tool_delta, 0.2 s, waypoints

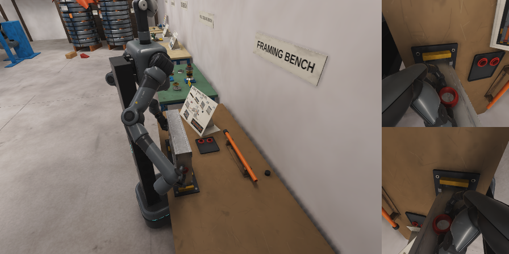R -66 831 764, 39 -4 92, -7 100 7, 30, tips 18 15 108, 27 77 110, 6 45 63, -14 43 57. L -158 830 1184, 74 -4 -67, 4 -100 9, 31, tips 17 -13 109, 27 -77 109, 6 -45 64, -13 -42 57. Base. Camera 984, -2 57 82, 100 3 0

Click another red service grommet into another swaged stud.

R503498492501504499501t500500500i500500500m500500501r500499501 L504501492499503500499t500499500i500500500m500500500r500499500 B500500500
